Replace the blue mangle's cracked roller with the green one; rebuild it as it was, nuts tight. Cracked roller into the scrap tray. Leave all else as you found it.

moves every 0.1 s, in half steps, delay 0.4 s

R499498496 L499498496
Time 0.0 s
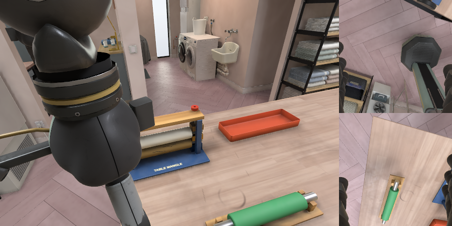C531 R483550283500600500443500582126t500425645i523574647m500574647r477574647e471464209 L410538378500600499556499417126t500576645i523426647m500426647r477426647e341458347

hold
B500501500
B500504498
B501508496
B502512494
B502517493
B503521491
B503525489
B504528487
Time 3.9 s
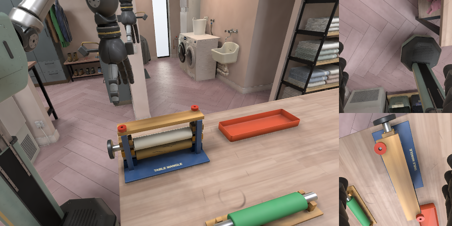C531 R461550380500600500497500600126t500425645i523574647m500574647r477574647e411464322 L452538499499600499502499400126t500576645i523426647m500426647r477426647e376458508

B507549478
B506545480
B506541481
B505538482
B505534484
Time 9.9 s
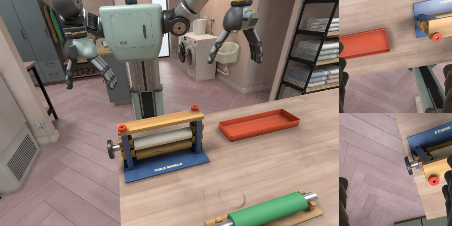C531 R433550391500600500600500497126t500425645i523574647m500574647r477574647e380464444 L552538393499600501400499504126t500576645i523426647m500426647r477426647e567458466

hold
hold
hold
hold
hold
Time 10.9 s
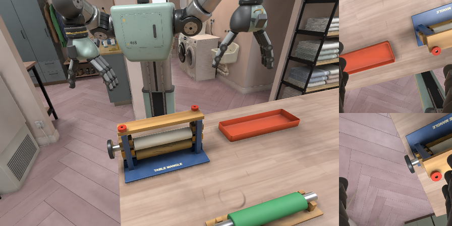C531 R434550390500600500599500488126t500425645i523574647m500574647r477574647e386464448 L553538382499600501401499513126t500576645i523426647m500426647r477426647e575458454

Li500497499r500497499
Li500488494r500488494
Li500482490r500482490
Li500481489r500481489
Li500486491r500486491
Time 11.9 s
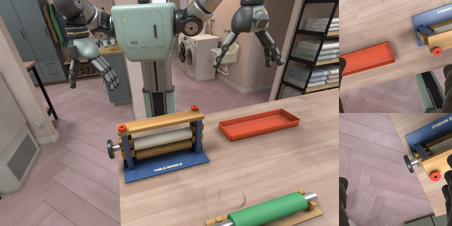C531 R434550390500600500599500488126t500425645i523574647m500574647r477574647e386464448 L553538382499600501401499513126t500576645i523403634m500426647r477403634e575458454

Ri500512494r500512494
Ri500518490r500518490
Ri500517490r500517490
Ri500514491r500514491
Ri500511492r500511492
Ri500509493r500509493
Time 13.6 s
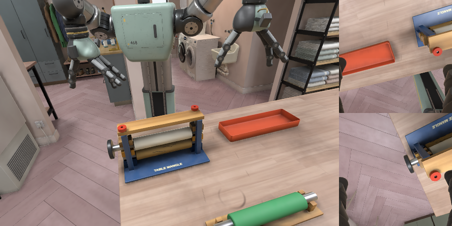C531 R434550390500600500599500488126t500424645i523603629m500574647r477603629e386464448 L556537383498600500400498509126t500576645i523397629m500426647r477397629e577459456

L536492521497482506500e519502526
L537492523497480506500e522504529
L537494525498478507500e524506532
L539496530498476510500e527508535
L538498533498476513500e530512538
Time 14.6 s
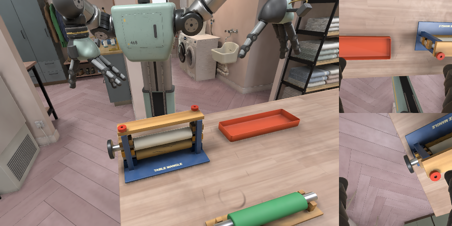C531 R434550390500600500599500488126t500424645i523603629m500574647r477603629e386464448 L575535393486599493405484474126t500576645i523397629m500426647r477397629e592461476

L510526534503476521500e533540535
L502530531503478524500e531542531
L493532528505480526500e530546527
L483534526506480527500e530554524
L472536523507482529500e528558518
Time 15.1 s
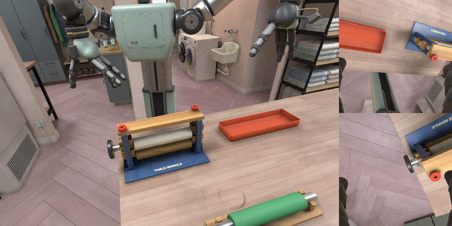C531 R434550390500600500599500488126t500424645i523603629m500574647r477603629e386464448 L581540402471595489418469452126t500576645i523397629m500426647r477397629e601471489

L464534520509486530500
L453532517510490529500
L443532512510492529500
L435528509512494527500e520566492
L426524509513498529500e518572481
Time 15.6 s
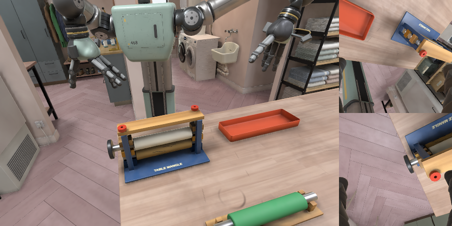C531 R434550390500600500599500488126t500424645i523603629m500574647r477603629e386464448 L577549408450585487438454436126t500576645i523397629m500426647r477397629e609486496

L419520507515500527500e514564476
L416514507515504525500e508560468
L413510507515506522500e504558461
L411506504515508519500e502552452
L414502504515508513500e496544446
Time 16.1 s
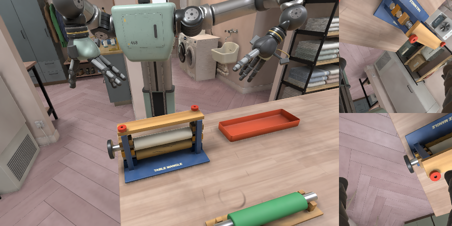C531 R434550390500600500599500488126t500424645i523603629m500574647r477603629e386464448 L559557410429570492456447427126t500576645i523397629m500426647r477397629e614503494

L414500504517510509500
L419498501515510505500
L424498500514510501500e484520433
L429498500513510496500e478508433
L433494502512510492500e477496431
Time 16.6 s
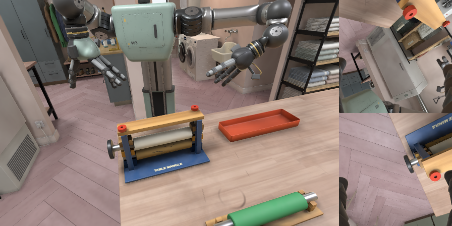C531 R434550390500600500599500488126t500424645i523603629m500574647r477603629e386464448 L536559411418557507460451422126t500576645i523397629m500426647r477397629e614516482

L438496503510510488500e476488430
L445494502509508483500e470484432
L450494502508506482500e470478438
L457496504506506480500e467468444
L466496502504506477500e464456446
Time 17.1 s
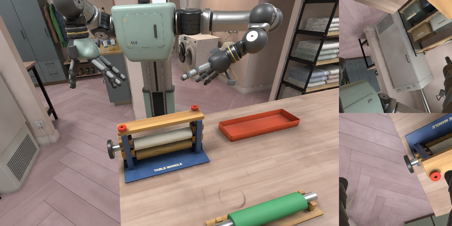C531 R434550390500600500599500488126t500424645i523603629m500574647r477603629e386464448 L516559411421558522451463421126t500576645i523397629m500426647r477397629e608517464

L473494500501504475500e464452452
L479494498500500473500e465450459
L486494497498498472500e460446463
L493494493497498470500e462442467
L500492489494496470500e460440474
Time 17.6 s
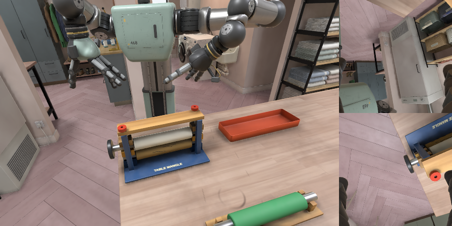C531 R434550390500600500599500488126t500424645i523603629m500574647r477603629e386464448 L505558411436570531440479423126t500576645i523397629m500426647r477397629e600507449

L505490485491494470500e463442480
L509488483491492470500e464444485
L512486483491492473500e464442490
L516484482490490474500e463444496
L519482482488490476500e466448499
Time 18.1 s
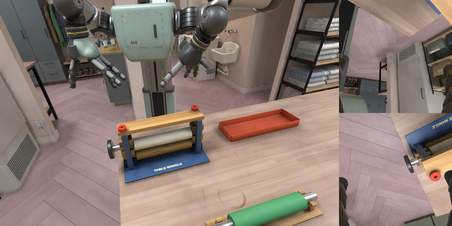C531 R434551390500600500599500488126t500424645i523603629m500574647r477603629e386464448 L504557408457586527438493422126t500576645i523397629m500426647r477397629e590492442

L520480484488490476500e467452500
L519480485490490477500e469454502
L520480487489492480500e470460503
L520478487489492483500e474464505
L517480489491492484500e477470505
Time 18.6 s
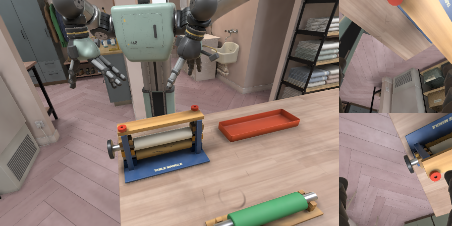C531 R434550390500600500599500488126t500424645i523603629m500574647r477603629e386464448 L509554402478596515445500417126t500576645i523397629m500426647r477397629e582477442

L514482492492492486500e479474503
L513484493493494490500e481478504
L512486495495496491500e484482504
L509490497495496494500e487488501
L504494499496498496500
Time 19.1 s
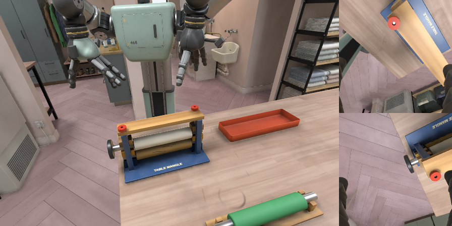C531 R434550390500600500599500488126t500424645i523603629m500574647r477603629e386464448 L515549398493600505451501413126t500576645i523397629m500426647r477397629e577469444

hold
hold
hold
hold
L497496506
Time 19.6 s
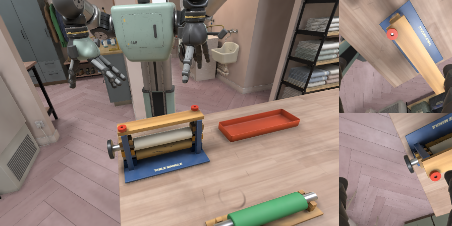C531 R434550390500600500599500488126t500424645i523603629m500574647r477603629e386464448 L518546396500600500455500411126t500576645i523397629m500426647r477397629e575465446

hold
L497496506
hold
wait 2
R507502496t500503500m500497500 L500506503t500497500m500503500
R515508486500502500500t500506500m500494500 L500516503500504500500t500493500m500507500e494498497
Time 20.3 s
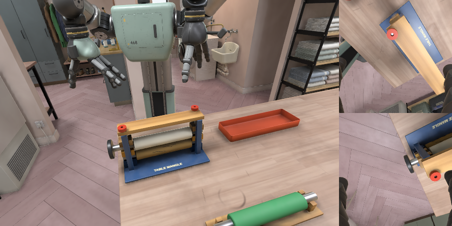C531 R434550390500600500599500488126t500424645i523603629m500574647r477603629e386464448 L518546396500600500455500411126t500576645i523397629m500426647r477397629e575465446

R528514474500510500500t500509500m500491500 L501532504500516500500t500491500m500509500e495502494
R541520459500516500500t500510500m500490500 L501544504500526500500t500490500m500510500
R554528444500522500500t500510500m500490500 L500550503500528500500t500490500m500510500
R562532437500526500500t500508499m500489499 L501548501500528500500t500492500m500511500
R556528445499524499500t500507499m500489499 L500534503500518500500t500494500m500511500
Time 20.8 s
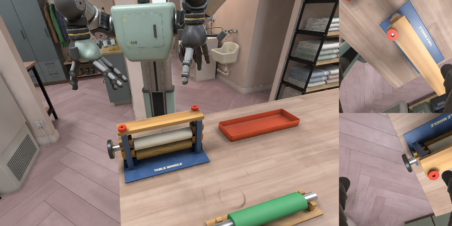C531 R437552387500600500599500485119t500430645i523603629m500567647r477603629e390466445 L518550397500600500450500413119t500569645i523397629m500433647r477397629e574465446

R548524455499518499500t500506500m500489500 L498520504500510500500t500494500m500511500
R529514473499510499500t500506500m500490500 L497506506t500494499m500511500
R515506486497504500500t500507500m500489500 Lt500493499m500511500
R504502496t500509500m500489500 Lt500492499m500511500
Rt500509500m500488500 Lt500491500m500512500
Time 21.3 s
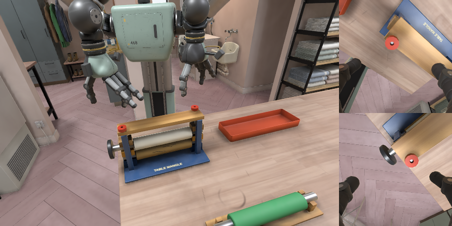C531 R452560371500600501594500465091t500442645i523603629m500551646r477603629e412476435 L519561396500600501434501425091t500558646i523397629m500449647r477397629e575469443

Rt500509500m500490500 Lt500491500m500510500
Rt500509500m500495500 Lt500491500m500505500
R500498503t500509500m500496500 Lt500491500m500504500
Rt500509500 Lt500491500
Rt500509500 Lt500490500
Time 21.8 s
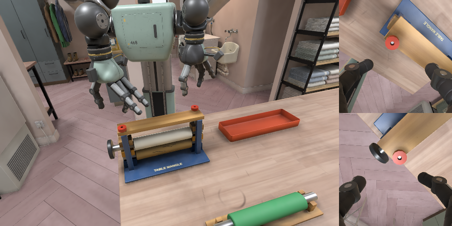C531 R455561368500600500593500463064t500452645i523603629m500534646r477603629e416479434 L518561397500600501434500425064t500547645i523397629m500466647r477397629e575469443

Rt500505499i500499501m500491498r500499501 Lt500495499i500501501m500509498r500501501
Rt500501500i500499500m500499500r500499500 Lt500499500i500501500m500500499r500501500
R496500504500502500500t500502500 L497500503500502500500t500498500i500500499m500498500r500500499
R497506503500510500500t500503500i500501499m500504501r500501499 L497506503500510500500t500497500i500499499m500496501r500499499
R498512504500524500500i500502498r500502498 L500512503499522499500
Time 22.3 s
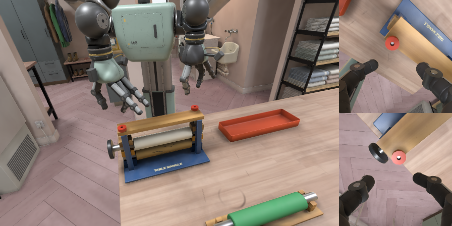C531 R455561368500600499593500463050t500463645i523603629m500531646r477603629e416479434 L518561397500600501434501425049t500536645i523397629m500469647r477397629e575469443

R500516506500546500500e503518492 L503514503497544500500
R500516503500566500500i500504496r500504496e506514495 L503514503499564501500e497498500
R501516504500588500500i500504496r500504496e509514495 L503514503499586501500e500508494
R501516504500600500500e507516493 L504514504499598501500e505516490
R501518504500606500500e505520490 L506516503499604501500
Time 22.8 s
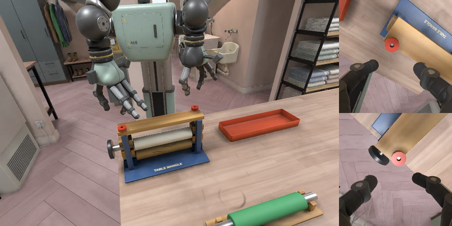C531 R455563368500600500584500446046t500467645i523599632m500530647r477599632e416481433 L519563397500600500421500439046t500533645i523397629m500469647r477397629e575470442

R501516504500602500500e503526489 L506516503499604501500e503514492
R501516504500590500500e505524490 L504514502497606500500e505520490
R501516504500574500500e507518493 L503514503497604500500
R500514506500550500500 L504514504500588500500
R498512507500528500500 L504514504500572500500
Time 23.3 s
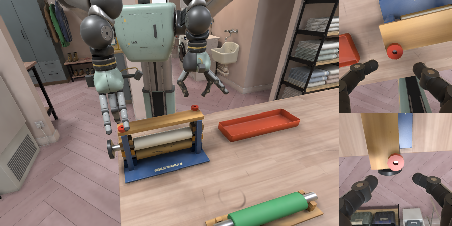C531 R456568368500600500509500400046t500467645i523599632m500530647r477599632e416485431 L520568397499600500403499524046t500533645i523397629m500469647r477397629e577472442

R497506503500512500500 L501514504497550500500
L500512503499528499500e500510492
L500506503500510500500e499512490
L499500501500502500500
hold
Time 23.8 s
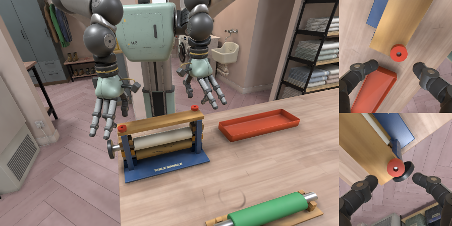C531 R457572368500600500468500405046t500467645i523599632m500530647r477599632e415488430 L522573397499600500446500584046t500533645i523397629m500469647r477397629e578474441

R497498506
hold
R498500504 L496500504
R498508504 L494506505
R498516504 L493516507
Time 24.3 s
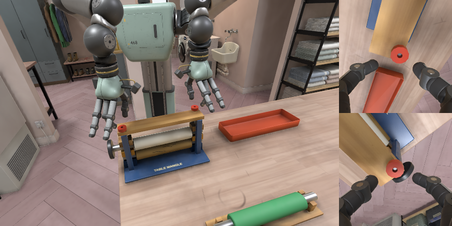C531 R457572368500600500468500405046t500467645i523599632m500530647r477599632e415488430 L522574397500600500451500587046t500533645i523397629m500469647r477397629e578475440

R497524503 L493524507
R497526503 L494526505
R497520503 L496520504
R498514504t500502500i500503497m500498500r500503497 L497514503t500498500m500502500e500518489
R498508504t500506500m500494500 L498508504t500495500m500506500
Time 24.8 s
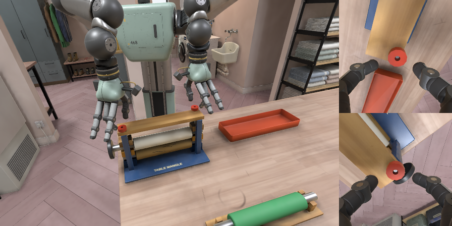C531 R457575368500600500468500405046t500467645i523599632m500530647r477599632e415490429 L521577397500600500450500587046t500533645i523397629m500469647r477397629e578477439

R498506504t500509500m500491500 L498506504t500491500m500509500
Rt500511500m500489500 Lt500489500m500511500
Rt500512500m500489500 Lt500488500m500511500
Rt500506499m500492498 Lt500495499i500501501m500508498r500501501
Rt500515494i500501499m500476490r500501499 Lt500485494i500505504m500524489r500505504
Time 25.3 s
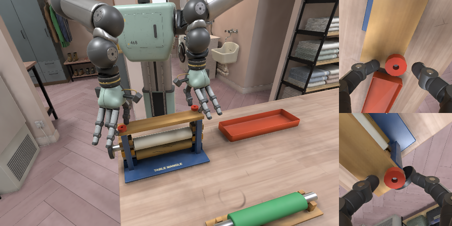C531 R457580368500600500468500405037t500471645i523599633m500526647r477599633e415492429 L520581398500600500450500587037t500529645i523397629m500474647r477397629e578480437

Rt500527486i500498501m500461476r500498501 Lt500474487i500506505m500540476r500506505
Rt500532482i500496503m500455469r500496503 Lt500469483i500506505m500545469r500506505
Rt500531483i500495503m500456470r500495503 Li500506505m500544471r500506505
Rt500532483i500497502m500455470r500497502 Lt500469483i500506505m500545470r500506505
Ri500499501r500499501 L499494501t500469484i500507505r500507505
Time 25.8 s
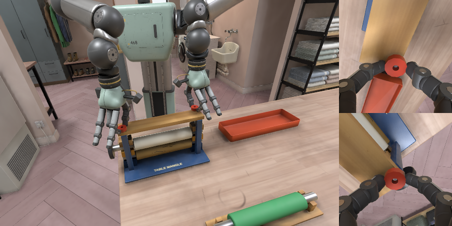C531 R457580368500600500468500405022t500479645i523596635m500518646r477596635e415493429 L520582398500600500450500587021t500521644i523401632m500482646r477401632e578480437

Li500507504r500507504
hold
Li500506503r500506503
Li500507504r500507504
Ri500499500r500499500
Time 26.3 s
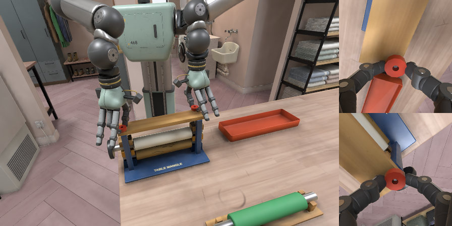C531 R457580368500600500468500405021t500480644i523588640m500518646r477588640e415493429 L520582398500600500450500587020t500520644i523411639m500482646r477411639e578480437

R497496503500494500500 L499494501500494500500i500506503r500506503
R497496503500482500500 L499494501500484500500
R497496503500468500500 L497494503500468500500
R497496503499456499500 L497494503500454500500
R497496503499442499500e513484505 L499494501500442500500
R497496503500430500500 L500494503501430499500
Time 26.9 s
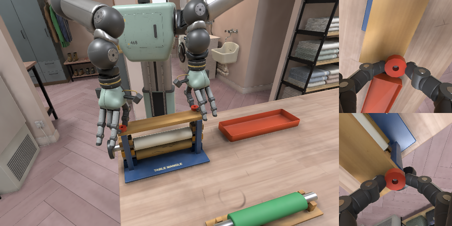C531 R457580368500600500469500405020t500480644i523586642m500518646r477586642e415492429 L520582398500600500449500586020t500520644i523419644m500482646r477419644e578480437

R500496503500416500500 L500494503501416499500
R500496503500404497500 L500494503500404500500e500506497
R498496504500396497500 L500494503500398500500
R498496504500394500500e513498502 L500494503500396500500
R498496504500392500500e509508497 L500494503501394499500
